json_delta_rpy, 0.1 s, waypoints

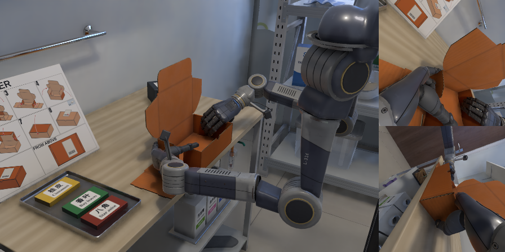R 494 -103 781, 55 21 -81, -1 97 25, 8, tips 16 33 124, 21 57 124, 4 56 124, -12 59 122, -28 62 110. L 513 100 815, 5 -100 -8, -95 -7 30, 88, tips 15 25 118, 26 -116 120, 5 -40 64, -10 -37 58, -21 -37 55. Base. Camera -22 970 1372, 44 -79 -43, -87 -50 2

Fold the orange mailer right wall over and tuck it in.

{"right": {"position": {"x": 0.3, "y": 1.8, "z": -18.0}, "rotation": {"roll": 0.2, "pitch": -0.2, "yaw": 0.0}, "grip": 0.00, "thumb": {"thumb_x": -0.8, "thumb_y": 6.4, "thumb_z": -2.1}, "index": {"index_x": -0.3, "index_y": 0.1, "index_z": 0.0}, "middle": {"middle_x": 0.0, "middle_y": 0.0, "middle_z": -0.4}, "ring": {"ring_x": 0.2, "ring_y": -1.9, "ring_z": -0.7}, "little": {"little_x": 0.7, "little_y": -2.5, "little_z": -0.9}}, "left": {"position": {"x": -1.5, "y": -1.9, "z": -4.1}, "rotation": {"roll": -0.6, "pitch": 0.3, "yaw": -0.4}, "grip": 0.89, "thumb": {"thumb_x": -2.9, "thumb_y": -1.3, "thumb_z": 0.0}, "index": {"index_x": -1.6, "index_y": 2.9, "index_z": 1.8}, "middle": {"middle_x": 0.0, "middle_y": 0.0, "middle_z": 0.4}, "ring": {"ring_x": -0.1, "ring_y": -0.1, "ring_z": -0.1}, "little": {"little_x": 0.3, "little_y": -0.6, "little_z": 0.2}}, "base": {"forward": 0.1, "left": -0.2, "turn_left": -0.1}}
